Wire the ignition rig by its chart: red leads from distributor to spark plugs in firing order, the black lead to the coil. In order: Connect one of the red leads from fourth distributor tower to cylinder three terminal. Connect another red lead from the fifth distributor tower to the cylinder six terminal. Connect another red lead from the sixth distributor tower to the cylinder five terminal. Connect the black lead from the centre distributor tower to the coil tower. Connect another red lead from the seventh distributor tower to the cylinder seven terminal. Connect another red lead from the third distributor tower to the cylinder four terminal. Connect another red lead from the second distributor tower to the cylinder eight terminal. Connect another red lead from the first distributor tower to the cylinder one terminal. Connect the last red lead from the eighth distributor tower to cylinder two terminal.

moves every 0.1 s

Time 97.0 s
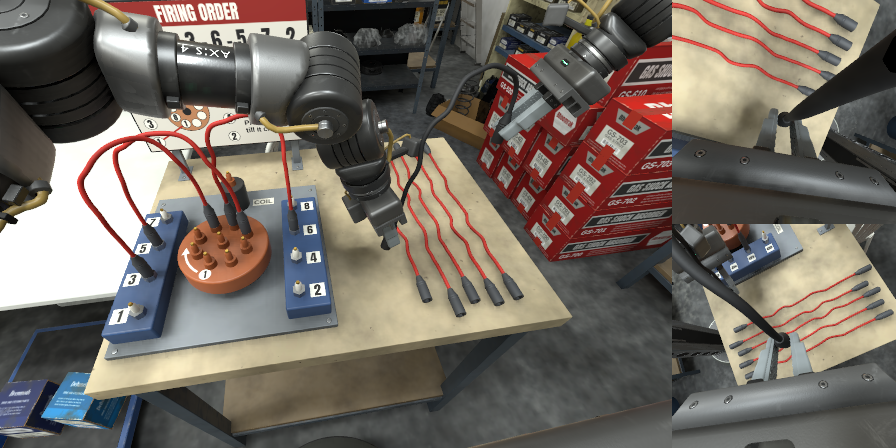C548 R569568365445583504509501600018e633519303 L525600335536593503530492405018e443522313 E490548

R483483495500504500500 L495439499503495498500
R484483495500504500500 L496439499502495498500
R484483494500505500500 L495439499502495498500
R483482493500505500500 L495437499503495497500
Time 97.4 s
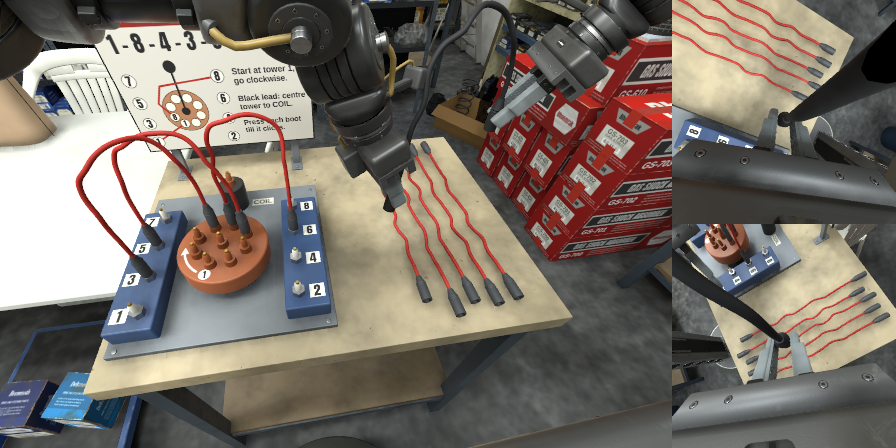C548 R563562362445583508515500599018e632516302 L523576334539592509537494407018e438508306 E490548

R481481493500505500500 L494439499503495497500e491465479
R473475490500506500500 L493440501503495497500
R464469488500508500500 L489444503503495498500
R455467484500509500500 L483450507503495498500
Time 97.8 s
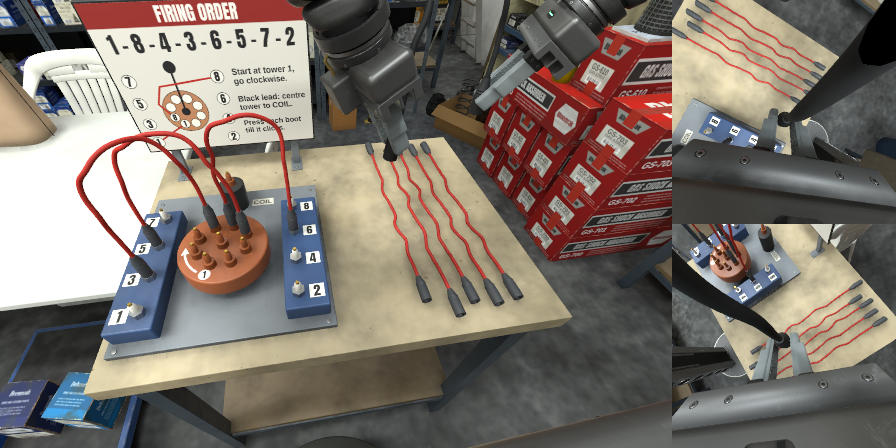C548 R551552358446583513525500597018e629512302 L519553335541590516543497410018e433495298 E490548

R450470482499509500500e479476504 L476457511503495498500
R447477481499508500500 L468468516502495498500
R445483481499507500500 L462476522502496498500
R443490480500506500500 L457486526502496498500
